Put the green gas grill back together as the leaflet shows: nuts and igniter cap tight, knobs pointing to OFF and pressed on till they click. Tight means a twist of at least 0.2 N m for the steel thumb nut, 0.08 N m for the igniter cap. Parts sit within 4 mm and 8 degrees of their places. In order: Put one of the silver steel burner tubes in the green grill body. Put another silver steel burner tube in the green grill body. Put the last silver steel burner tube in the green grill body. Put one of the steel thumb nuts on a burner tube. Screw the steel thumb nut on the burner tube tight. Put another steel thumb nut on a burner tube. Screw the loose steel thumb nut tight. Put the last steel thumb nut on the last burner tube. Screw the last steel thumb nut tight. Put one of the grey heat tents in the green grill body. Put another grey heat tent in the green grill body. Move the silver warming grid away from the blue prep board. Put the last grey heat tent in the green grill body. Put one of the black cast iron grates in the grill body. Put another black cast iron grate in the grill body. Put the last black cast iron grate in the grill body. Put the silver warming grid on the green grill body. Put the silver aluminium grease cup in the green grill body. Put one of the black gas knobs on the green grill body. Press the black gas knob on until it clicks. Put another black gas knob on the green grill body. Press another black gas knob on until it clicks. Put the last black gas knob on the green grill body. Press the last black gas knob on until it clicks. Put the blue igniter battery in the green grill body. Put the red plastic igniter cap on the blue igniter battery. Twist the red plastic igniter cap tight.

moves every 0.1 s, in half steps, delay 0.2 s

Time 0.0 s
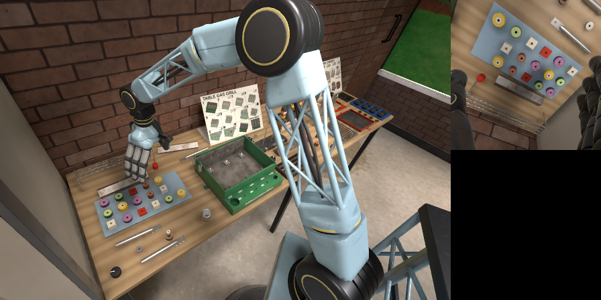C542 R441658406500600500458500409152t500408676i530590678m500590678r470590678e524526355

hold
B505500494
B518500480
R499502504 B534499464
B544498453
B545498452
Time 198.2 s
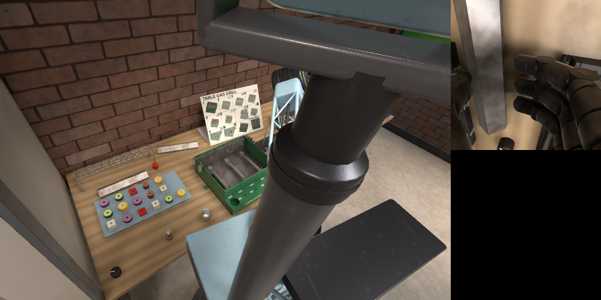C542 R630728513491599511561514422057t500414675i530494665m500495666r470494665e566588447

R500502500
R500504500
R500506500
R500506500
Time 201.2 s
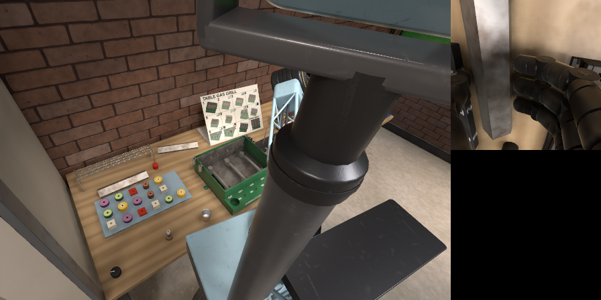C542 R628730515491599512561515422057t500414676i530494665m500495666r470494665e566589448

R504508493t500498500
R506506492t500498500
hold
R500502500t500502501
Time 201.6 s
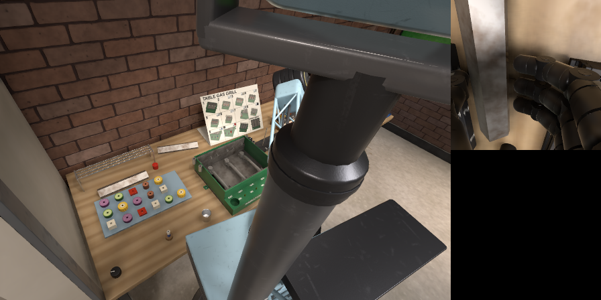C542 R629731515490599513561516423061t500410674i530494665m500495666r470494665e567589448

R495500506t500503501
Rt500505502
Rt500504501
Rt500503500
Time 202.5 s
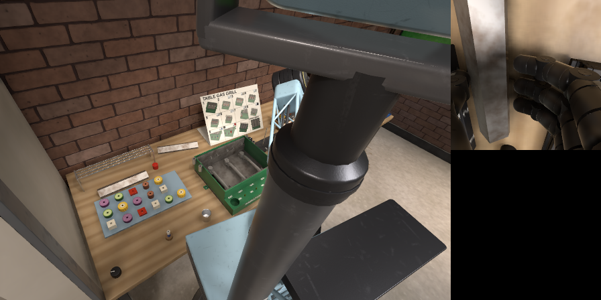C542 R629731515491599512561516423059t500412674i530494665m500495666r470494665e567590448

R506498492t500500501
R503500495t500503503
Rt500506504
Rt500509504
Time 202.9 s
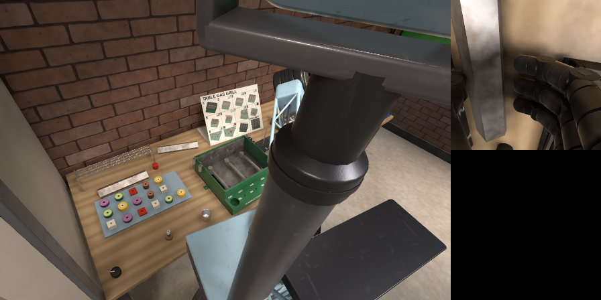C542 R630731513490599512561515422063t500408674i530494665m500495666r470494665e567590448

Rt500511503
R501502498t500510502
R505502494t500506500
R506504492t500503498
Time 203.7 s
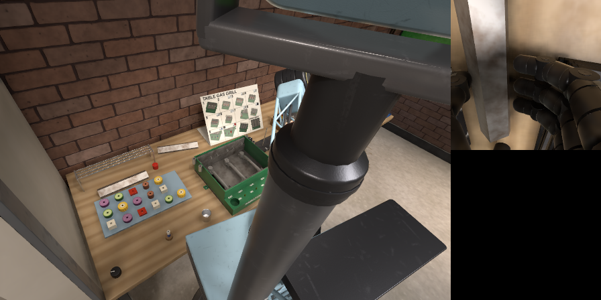C542 R631731512490599512561516422057t500414674i530494665m500495666r470493664e569589447

R499488502t500500502r500504503
R494488508t500503502r500503502
R488496516t500503501r500500499
R486504517
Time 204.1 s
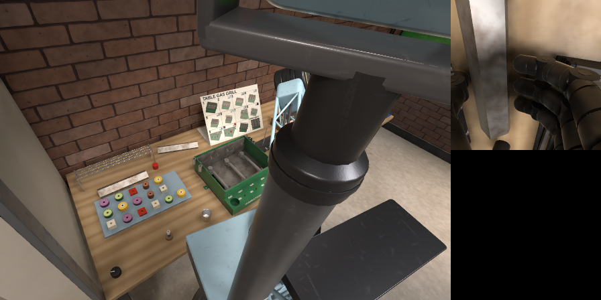C542 R631729512490599512561515422060t500411675i530494665m500495666r470496667e568588447

hold
R499500502r500499500
hold
hold
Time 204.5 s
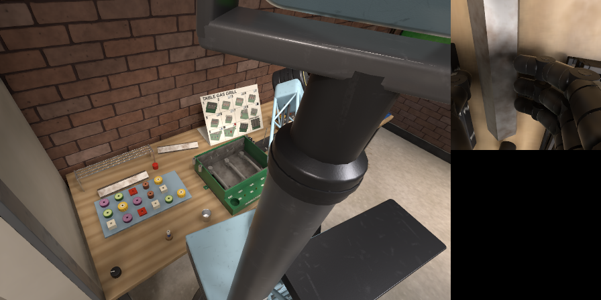C542 R629729514491599511561515422057t500414675i530494665m500495666r470495665e567589448

R501502498
R503504495
R502506493
R501508496
R502510499
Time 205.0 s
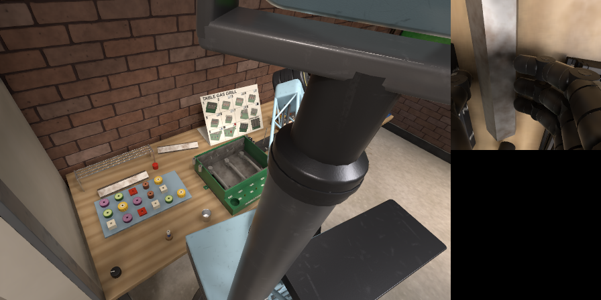C542 R629730514490599512561515422057t500414675i530494665m500495666r470494666e567589448

R500508500
R500508500
R500506500
R500506500
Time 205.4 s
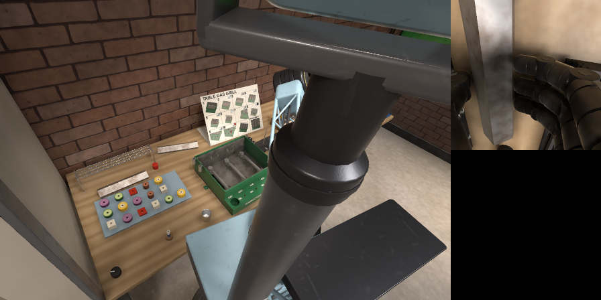C542 R630732514490599512561515422057t500414675i530494665m500495666r470494666e568590448

R499506498
R500500500t500499500
Rt500496499
Rr500501500
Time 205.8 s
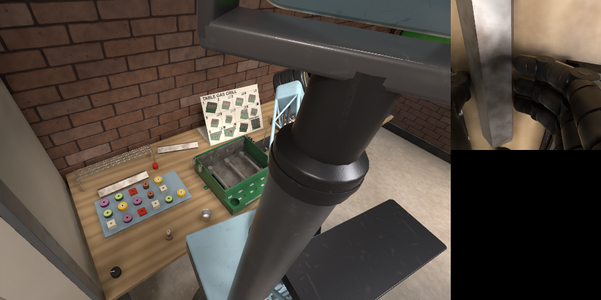C542 R630733514490599512561515422057t500414675i530494665m500494665r470494665e568591448

R499498498t500500501
Rt500502501
Rt500503501
hold
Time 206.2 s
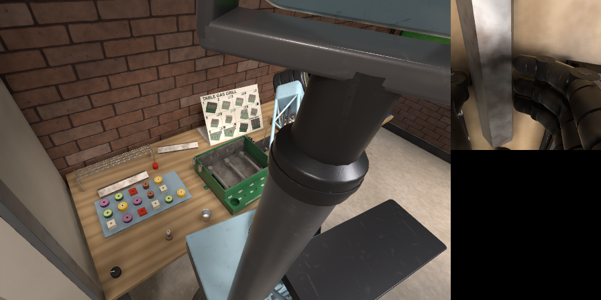C542 R630733514490599512561515422060t500411675i530494665m500494665r470494665e568591448

R500502500
R500504500t500501500
R499506498t500500499
R499506498t500498499r500499500
Rt500495499r500500501
Rt500494498i500501501
Rt500497499i500502502m500501502r500502502
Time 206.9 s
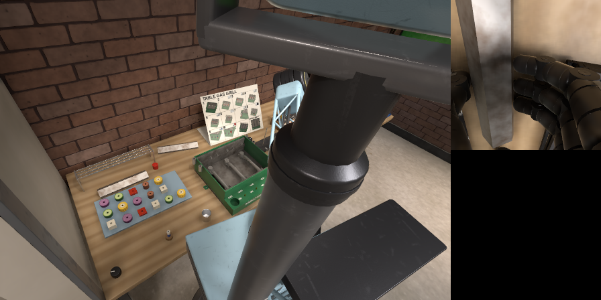C542 R630733514491599512561515422057t500413675i530494665m500494665r470494665e568591448

Rt500502501r500503502
Rt500511502
Rt500519505i500501501m500501501r500502501
Rt500525506
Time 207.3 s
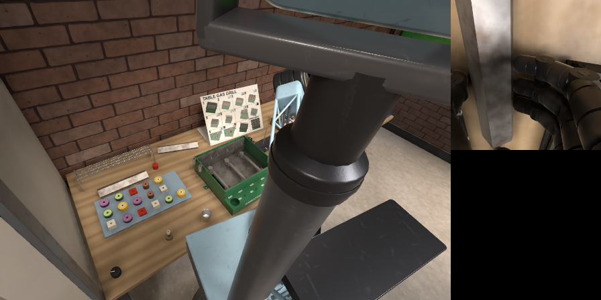C542 R630733514491599512561515422060t500410674i530494665m500494665r470493665e568591448

Rt500525504
Rt500526504m500501500r500501500
Rt500526504i500499499m500500499r500499499
Rt500526503i500497498m500497498r500497498
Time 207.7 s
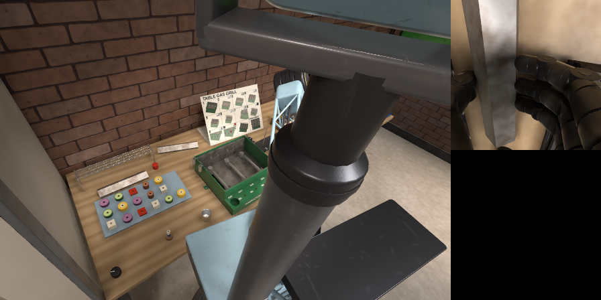C542 R629733514490599513561516423050t500423677i530496666m500496666r470496666e568591448

Ri500494496m500494496r500494496
hold
hold
R501498496
R501484496
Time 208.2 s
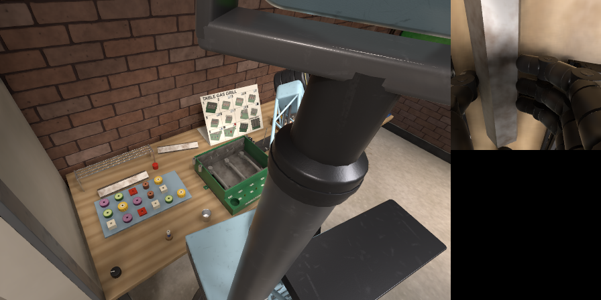C542 R629733514490599513561516423049t500425678i530497666m500497666r470497666e568591448

R501464498
R500446500499500498500
R501436502
R500434500
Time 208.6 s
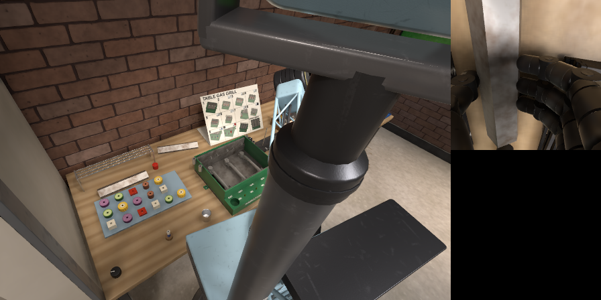C542 R630729513490599512561515422049t500426678i530498666m500498666r470498666e567588447

R498434501
R498434501
R498434501
R499434498
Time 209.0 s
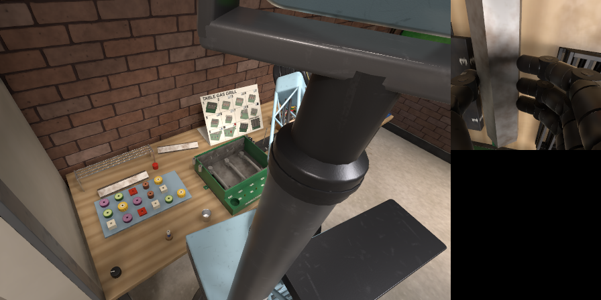C542 R630716513491599512561515422049t500426678i530498667m500498666r470498666e565580444

R495434497500498500500e483466486
R490436495500496500500
R483438492501494502500
R480440489501492502500
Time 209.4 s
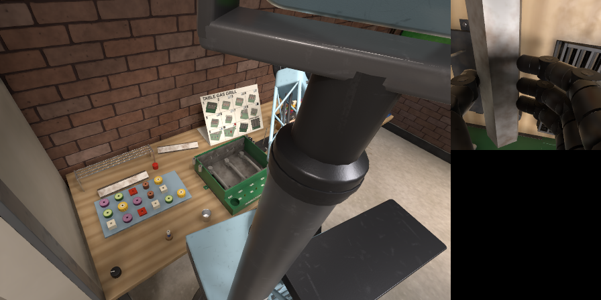C542 R629702513491599512562515423049t500426678i530498667m500498666r470498666e562571441

R472446483500490500500
R463452480500486500500
R456460477501482502500
R452468472499480502500
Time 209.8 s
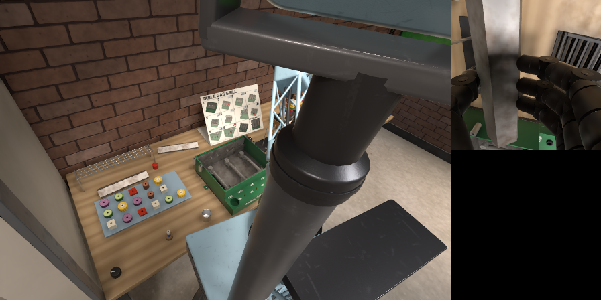C542 R625690511491599511566515426049t500426678i530498667m500498666r470498666e557562436

R448480472499480502500
R443488471501480502500
R443496469501478502500
R443500471500478500500e473476481
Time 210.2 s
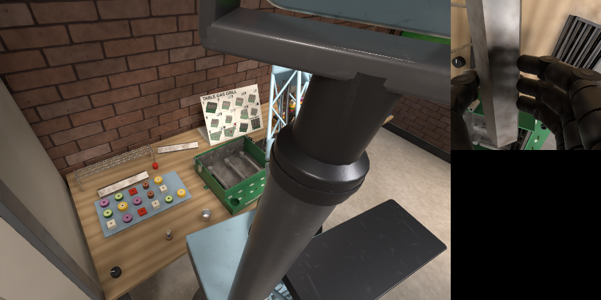C542 R614683505488599510576515436049t500426678i530498667m500498666r470498666e552553430

R445504470500478500500e475480485
R443506471501478502500
R445506470499480502500
R445506470499480502500
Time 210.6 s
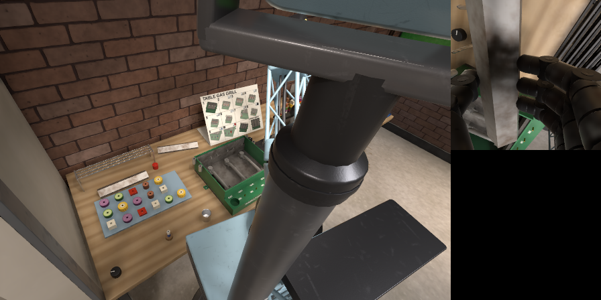C542 R602684499487599509585516450049t500426678i530498667m500498666r470498666e547547426

R445508470501478502500
R445506468501478502500
R445506468501478502500
R443506471499478502500
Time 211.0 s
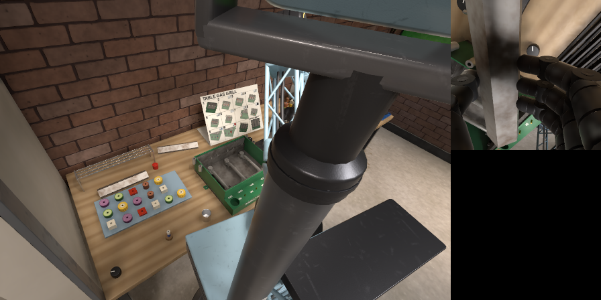C542 R590685492485599506592516464049t500426678i530498667m500498666r470498666e543542422

R445508470499480502500
R445508470501480502500
R445506470501478502500
R445506470499478502500
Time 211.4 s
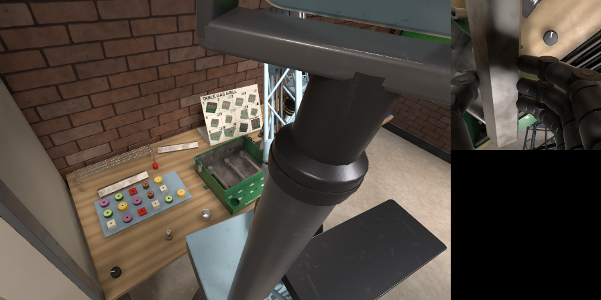C542 R578687486483599504596517479049t500426678i530498667m500498666r470498666e540538418

R445508470499478502500
R443508471501478502500
R443506471501480502500
R445506470499480502500e478492488
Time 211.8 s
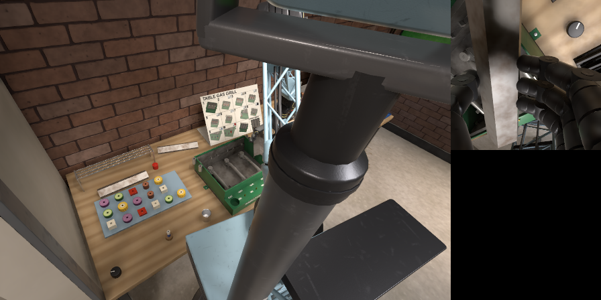C542 R566689480482598501598518496049t500426678i530498667m500498666r470498666e537535414

R445508470499478502500
R445508470499478502500
R445506468499478502500
R445506470499480502500
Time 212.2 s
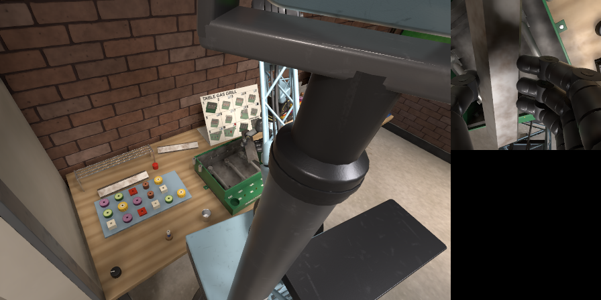C542 R554691473482598498598519511049t500426678i530498667m500498666r470498666e532533411

R443508471499480502500
R445508470501478502500
R445508470501478502500
R445508470498480501500
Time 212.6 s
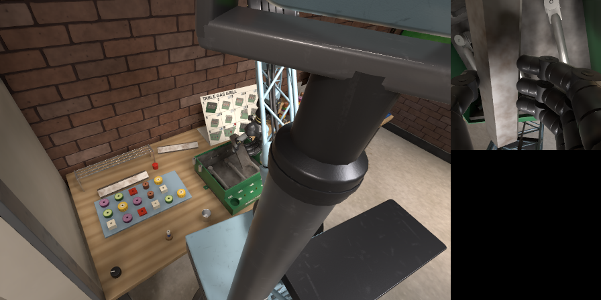C542 R542693467481598494594520526049t500426678i530498667m500498666r470498666e529531409

R443510471498478501500
R445512470499478502500
R448512472499480502500
R448516473499480502500
